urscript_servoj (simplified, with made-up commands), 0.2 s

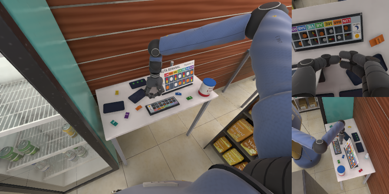R joints 101 38 -116 109 -71 6 70, 700 -204 43, -6 1 -100, 2 100 0, 0, tips 0 -12 158, 15 6 159, -15 9 160. Torso joints 644. Base. Camera 135 -22 685, 66 -14 -74, -21 -98 0
servoj([1.7702, 0.6688, -2.0194, 1.9047, -1.2338, 0.0979, 1.2226])
rq_move(255)
set_thumb([0.000, -0.012, 0.158])
set_index([0.015, 0.006, 0.159])
set_middle([-0.015, 0.009, 0.160])
set_torso([0.644])
set_base([0.000, 0.000, 0.0000])

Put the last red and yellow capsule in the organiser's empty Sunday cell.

servoj([1.7818, 0.7666, -2.0408, 1.9623, -1.2298, 0.0495, 1.2220])
set_thumb([0.000, -0.010, 0.157])
set_middle([-0.015, 0.006, 0.158])
set_torso([0.646])
set_base([0.000, 0.000, -0.0007])
